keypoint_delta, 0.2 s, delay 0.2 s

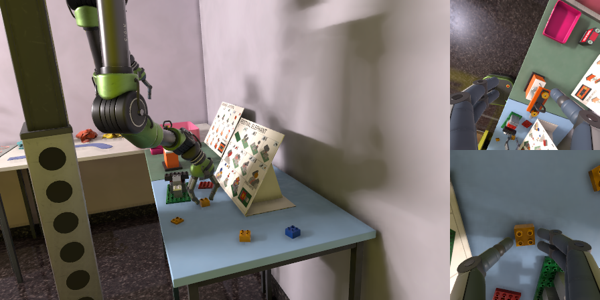R -107 465 1072, -2 100 -1, -93 -3 -37, 38, tips 0 -28 145, 12 28 147, -12 27 147. L -453 129 1641, 0 100 0, 82 0 57, 84, tips 0 51 146, 12 -50 147, -12 -50 147. Base. Camera 492, -2 26 97, 100 6 0

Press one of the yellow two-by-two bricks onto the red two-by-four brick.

R500503499477499492523501510t500509500i500490500m500491500 L500500500504500503496500497t500500500i500500500m500500500 B500500500
